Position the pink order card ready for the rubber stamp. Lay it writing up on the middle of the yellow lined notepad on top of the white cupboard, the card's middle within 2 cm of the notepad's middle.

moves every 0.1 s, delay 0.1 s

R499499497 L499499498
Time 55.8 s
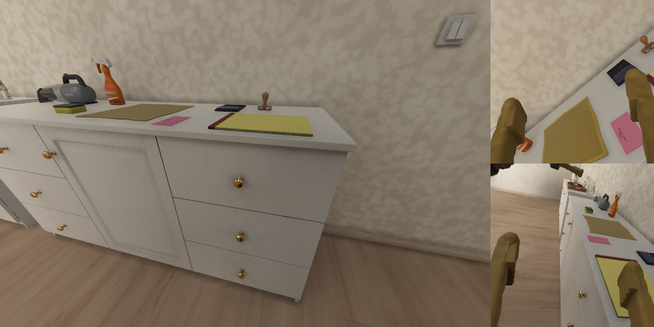C528 R558471299406507532533504594100e632448208 L433451349531510595584544468100e363474247

L499502502499500500500
L500509508497499499500
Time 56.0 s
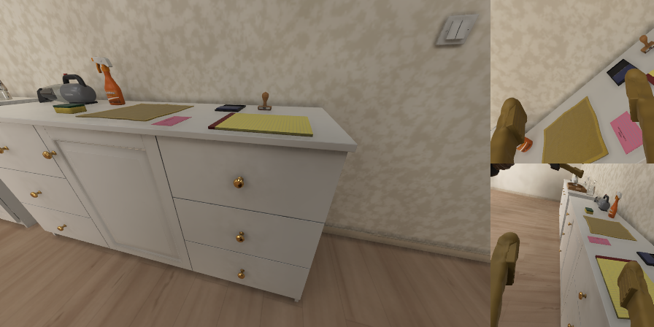C528 R558471299406507532533505594100e632448208 L433451349531510595584544468100e363474247

L501522519493498499500
L502534529489496498500
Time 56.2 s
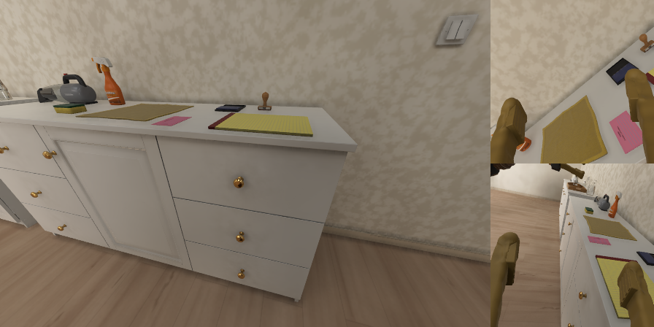C528 R558471299406507532533505594100e632448208 L433452350530512595584543468100e363474247

L502544538485495498500
L503550543482494497494
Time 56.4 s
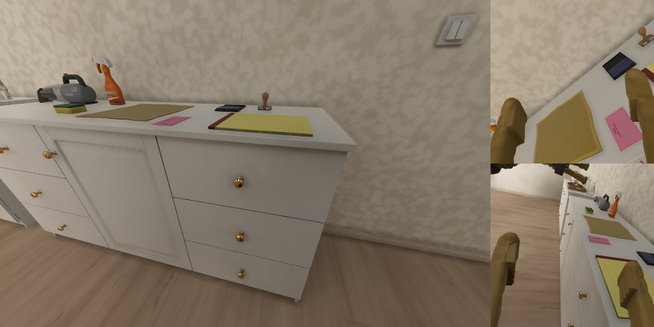C528 R558471299406507532533505594100e632448208 L433458355528517594585540467100e364471249

L503553545479494497500
L503554545478493497479
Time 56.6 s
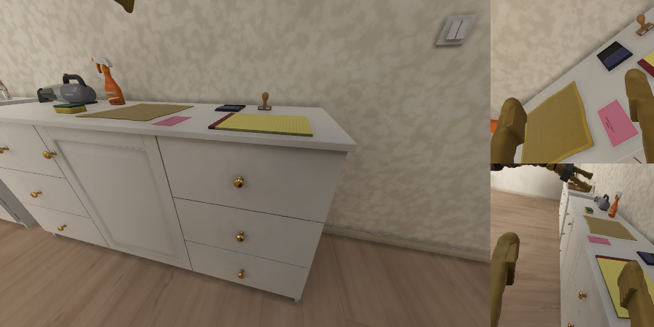C528 R558471299406507532533505594100e632448208 L434466363526526593587536466096e366467254

L503555544477493497500
L503555543477492497480
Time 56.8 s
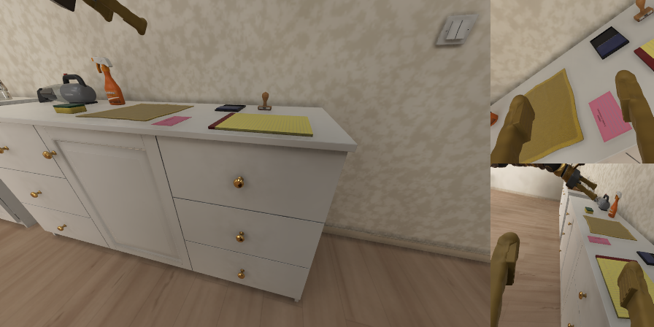C528 R558471299406507532533505594100e632448208 L434475370523537590589530465079e369461259

L503555542477492496500
L504556540477492496480
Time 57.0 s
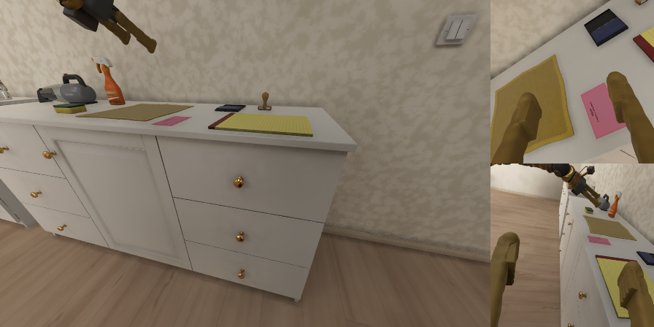C528 R558471299406507532533505594100e632448208 L435484377521548585591524465064e374456266

L504557539477493496500
L504559538478493497481e560505558
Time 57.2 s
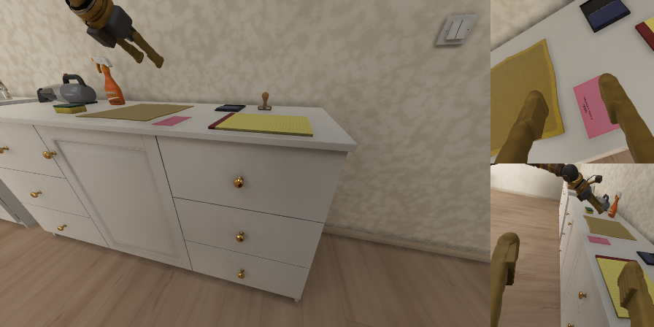C528 R558471299406507532533505594100e632448208 L435493384518558580593517466049e380452273

L505559536479493497500
L506560533480494497500
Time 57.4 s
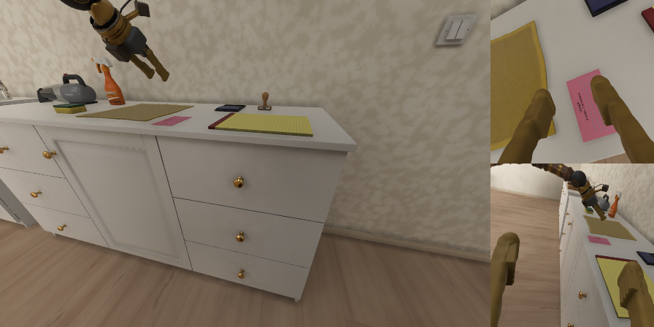C528 R558471299406507532533505594100e632448208 L435502391516567573594512468035e387451280

L506560529482494497500
L507557524485495497500
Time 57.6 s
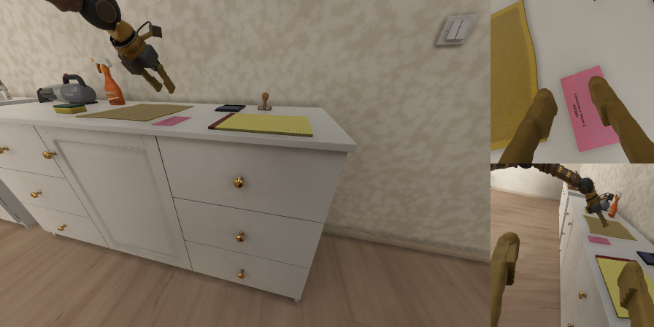C528 R558471299406507532533505594100e632448208 L436512397515574565595507471035e395454287

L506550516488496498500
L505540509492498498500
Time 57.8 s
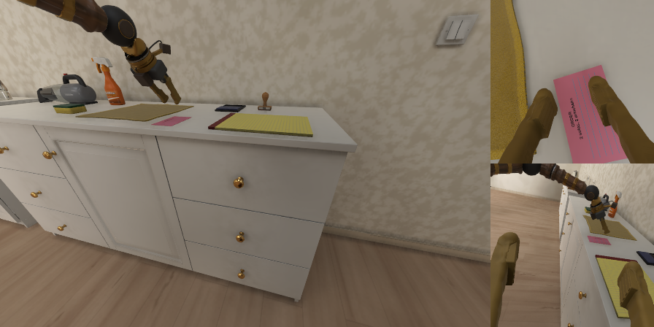C528 R558471299406507532533505594100e632448208 L437521402514579559596503473035e402459294

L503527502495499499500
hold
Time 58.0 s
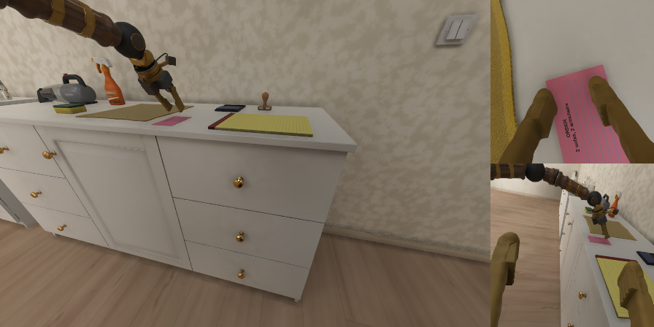C528 R558471299406507532533505594100e632448208 L438527404515582555596501474035e408464297

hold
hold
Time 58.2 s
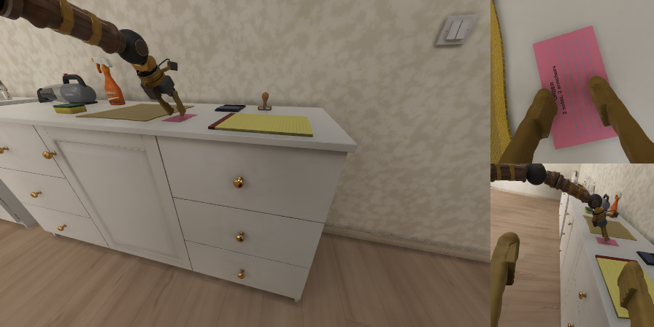C528 R558471299406507532533505594100e633448208 L438530404515583554597500474035e410467299

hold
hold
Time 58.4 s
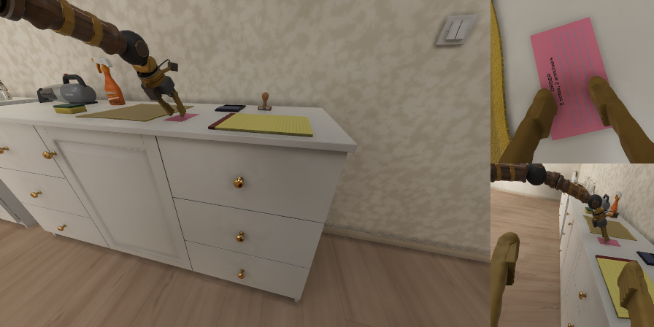C528 R558471299406507532533505594100e632448208 L438530404515583554597500474035e410467299

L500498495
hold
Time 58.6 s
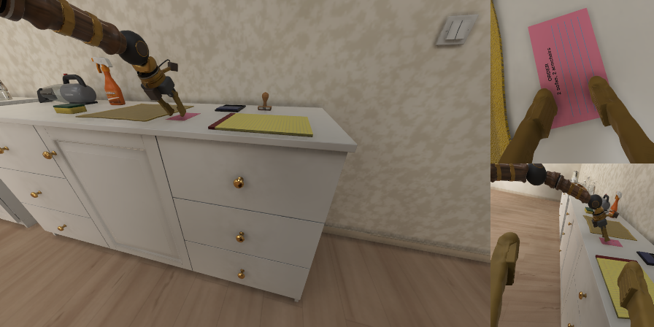C528 R558471299406507532533505594100e632448208 L438530404515583554597500474035e410467299

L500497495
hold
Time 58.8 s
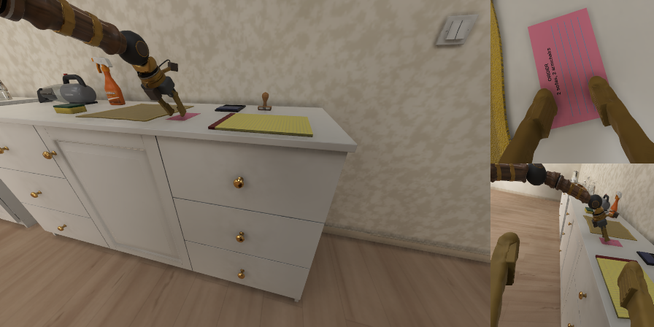C528 R558471299406507532533505594100e632448208 L438530404515583554597500474035e410467299

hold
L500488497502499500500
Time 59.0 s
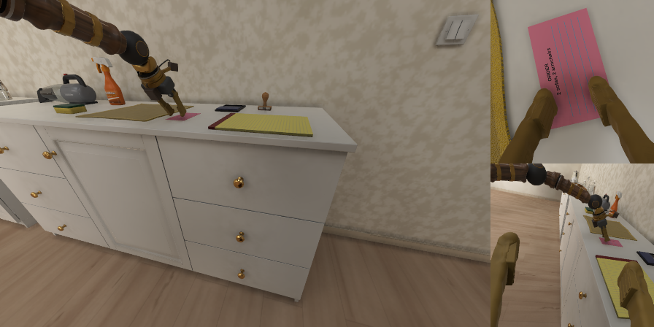C528 R558471299406507532533505594100e632448208 L438530404515583554597500474035e410467299

L502481502505499499500
L506479514509499498500
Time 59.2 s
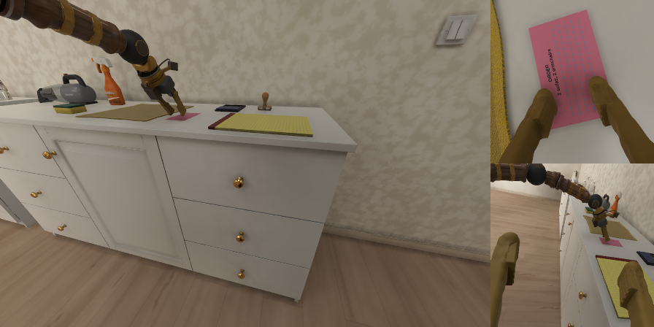C528 R558471299406507532533505594100e632448208 L438529404515582555597500474035e410467299

L510485525512499497500
L510495525513499497500
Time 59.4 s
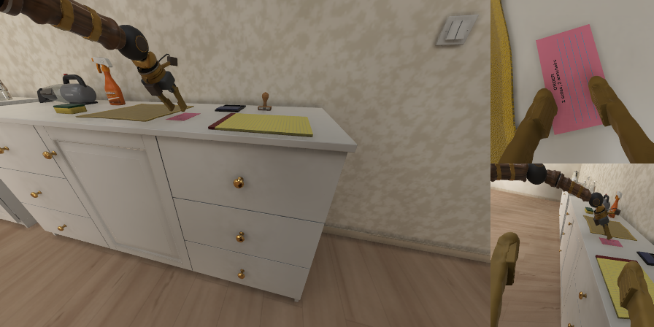C528 R558471299406507532533505594100e633448208 L439526408516579559597500475035e411466299

L508503517511499497500
L504504506508499498500
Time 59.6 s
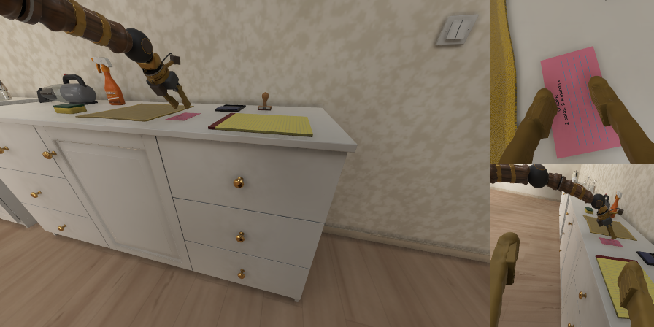C528 R558471299406507532533505594100e632448208 L441526413517575564597500475035e415469301

hold
hold
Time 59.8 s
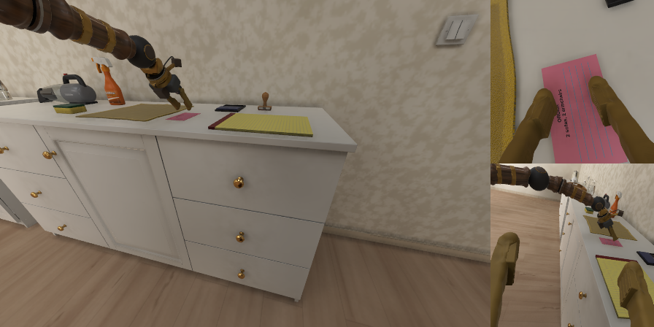C528 R558471299406507532533505594100e632448208 L441527415517572567597499475035e417471301

hold
hold
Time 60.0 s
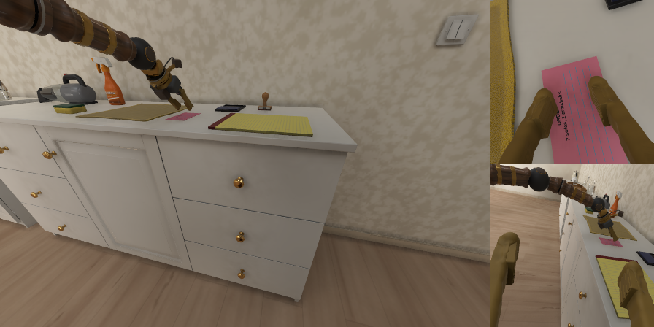C528 R558471299406507532533505594100e632448208 L441527415518572567597499476035e417472301

hold
hold
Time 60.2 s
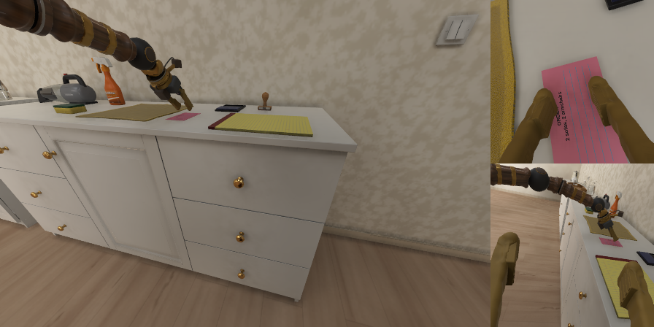C528 R558471299406507532533505594100e632448208 L441527415518572568597499476035e417472301

hold
L500497491
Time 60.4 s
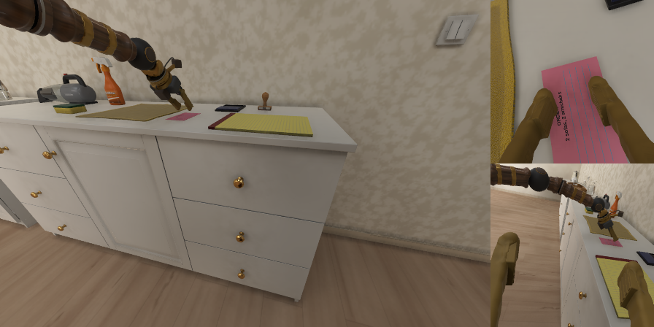C528 R558471299406507532533505594100e632448208 L441527415518572568597499476035e417472301

hold
hold
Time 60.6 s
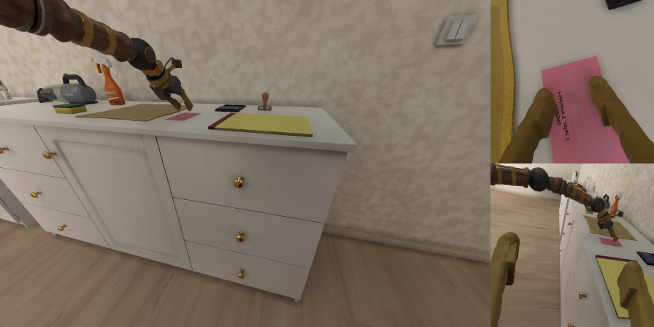C528 R558471299406507532533505594100e632448208 L441527415518572568597499476035e417472301

hold
L500505492
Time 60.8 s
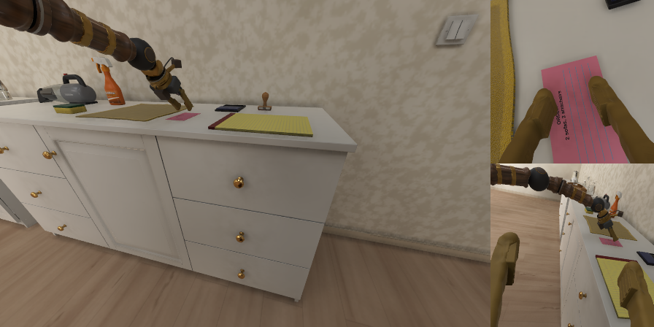C528 R558471299406507532533505594100e632448208 L441527415518572568597499476035e416472301

L500513492
L500517491
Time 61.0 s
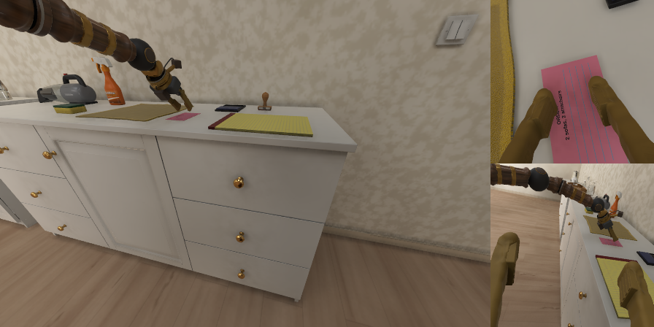C528 R558471299406507532533505594100e632448208 L441528415518572568597499476035e416472301

L501514491
L500509486500500501500
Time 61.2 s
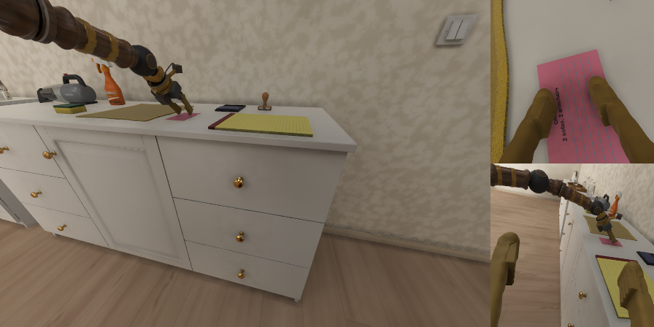C528 R558471299406507532533505594100e632448208 L441532415518572567597499476035e417474301

L499504478498500502500
L497504466496500502500
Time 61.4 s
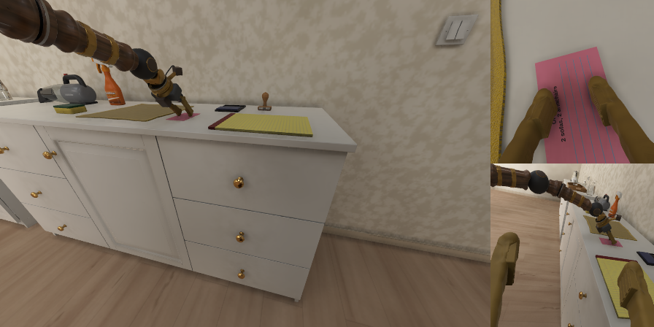C528 R558471299406507532533505594100e632448208 L441532415517571568597499476035e417474302

L495505454493499502500
L494506446491499503500
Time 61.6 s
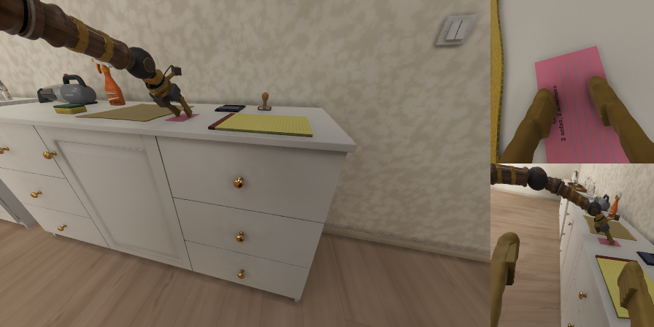C528 R558471299406507532533505594100e632448208 L441532411517572567597500476035e413472300

L493506443490499503500
L493507442490499503500
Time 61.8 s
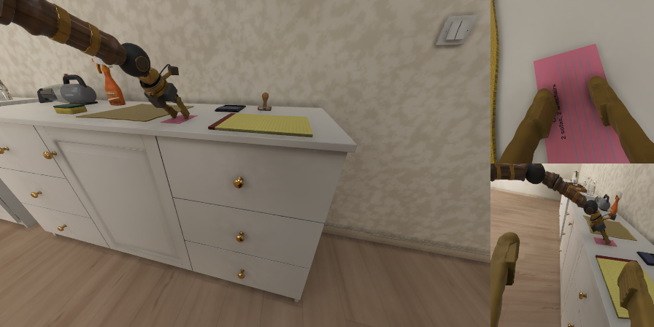C528 R558471299406507532532505594100e632448208 L440532403516575564597500476035e407466298

L492507442490499503500
L492507442490499503500
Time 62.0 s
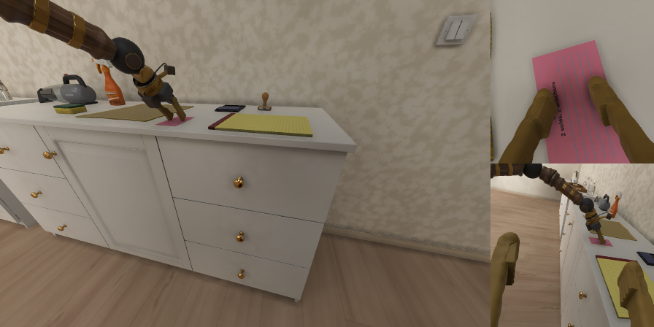C528 R558471299406507532532505594100e632448208 L439532395515578561597500476035e402462294

L492507443490499503500
L492507450491499502500
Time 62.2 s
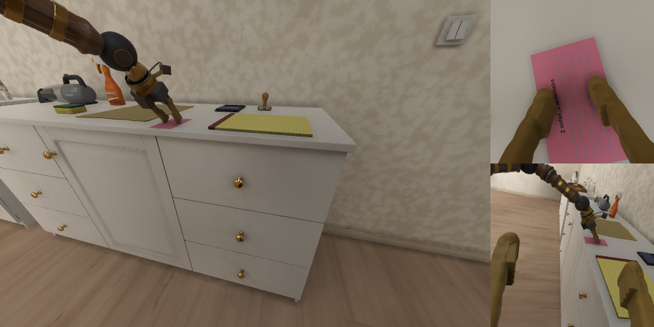C528 R558471299406507532532505594100e632448208 L439533387514581557597500477035e398458291

L493507458492499502500
L494507471
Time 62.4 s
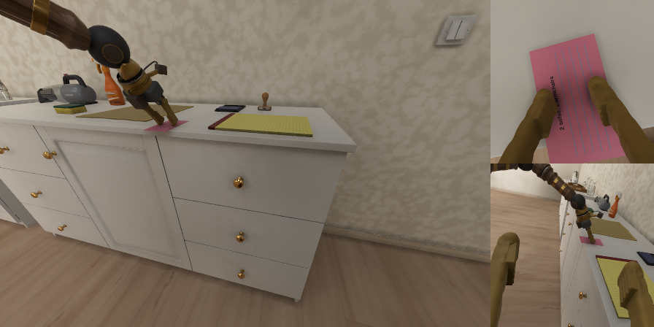C528 R558471299406507532532505594100e632448208 L438533380513583554597500477035e394456288

hold
hold
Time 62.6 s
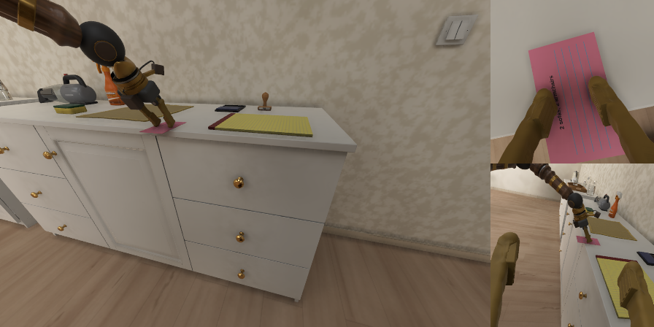C528 R558471299406507532532505594100e632448208 L438533376512584552597500478035e392455286

hold
hold
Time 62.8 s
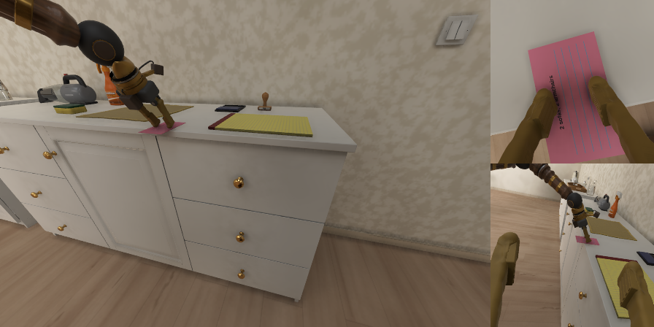C528 R558471299406507532533505594100e632448208 L437533376512585552597500477035e391455285

hold
L498499494
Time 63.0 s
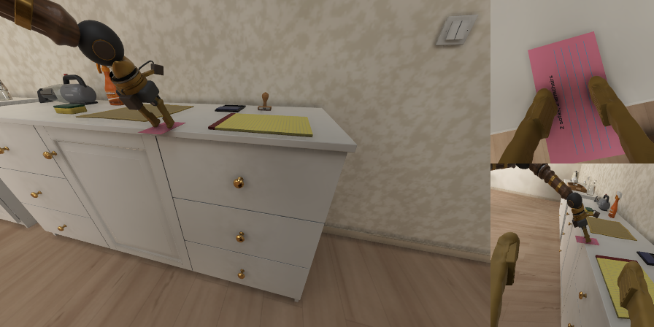C528 R558471299406507532533505594100e632448208 L437533375512585552597500477035e391455285

L498493494498500501540
L498489492498500501540
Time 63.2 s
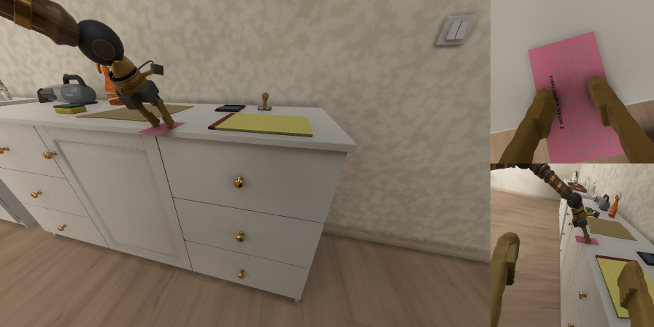C528 R558471299406507532533505594100e632448208 L437533375512585551597500478035e391455285

L498486491499500500540
L497488486499500500540
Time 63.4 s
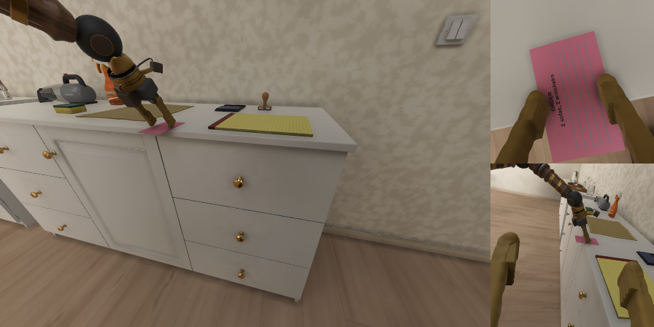C528 R558471299406507532533505594100e633448208 L437531374512586550597500477061e391454285

L496493482499500500522
L494499479
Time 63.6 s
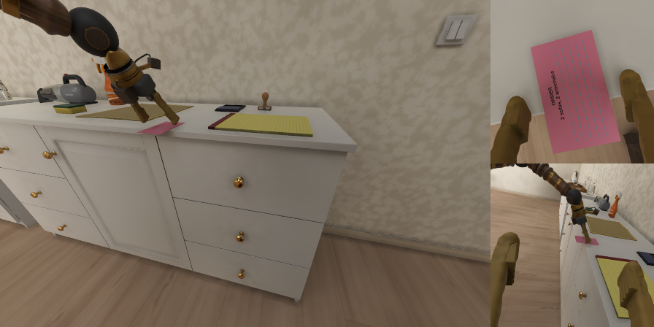C528 R558471299406507532533505594100e632448208 L437529372512586550597500477093e390454283

L494503478499499501500
L495506480
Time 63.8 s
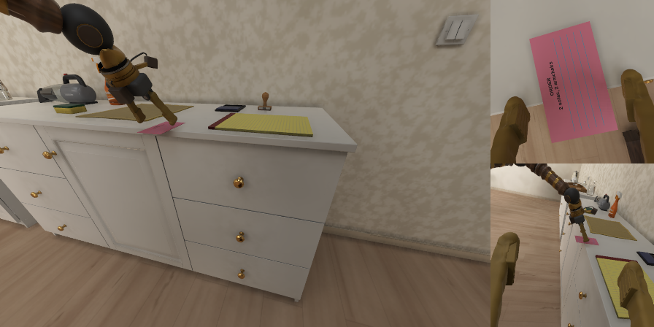C528 R558471299406507532533505594100e632448208 L436529369512586550597500477093e388453282

L496510484
L497514489499500500500
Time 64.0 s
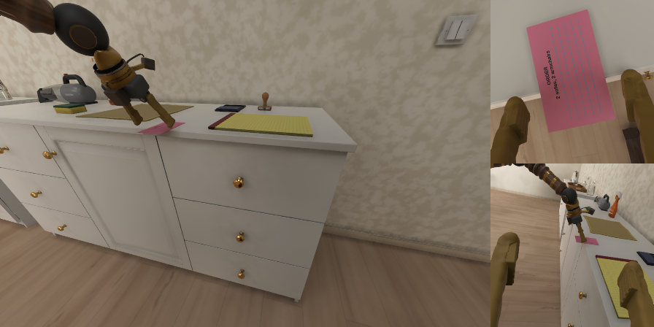C528 R558471299406507532533505594100e632448208 L436530367511586549598500478093e386454280

L498517493
L499514496
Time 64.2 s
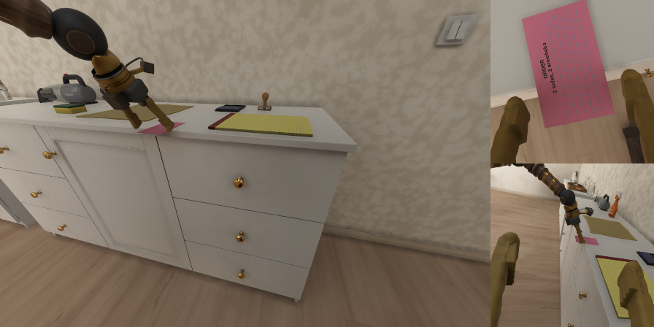C528 R558471299406507532533505594100e632448208 L435533365511586549598500478093e385454280

hold
hold
